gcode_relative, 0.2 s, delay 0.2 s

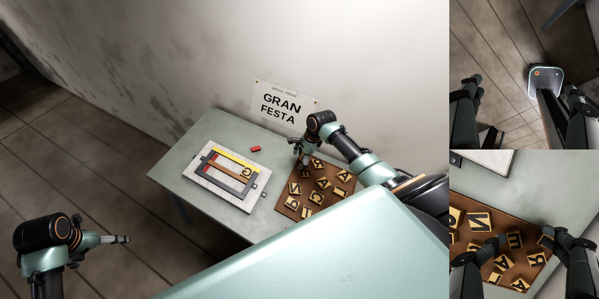R 410 -516 958, 0 0 -100, 87 -48 0, 57, tips 0 -38 146, 12 37 147, -12 37 147. L 363 279 1001, 0 0 -100, 0 -100 0, 126, tips 0 75 145, 12 -74 147, -12 -74 147. Base. Camera 119 -31 1676, 53 -24 -81, -41 -91 0

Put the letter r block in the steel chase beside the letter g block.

T1 G91 G1 X-9.7 Y-37.2 Z-12.3 A-0.2 B-0.3 C4.4 S57.7
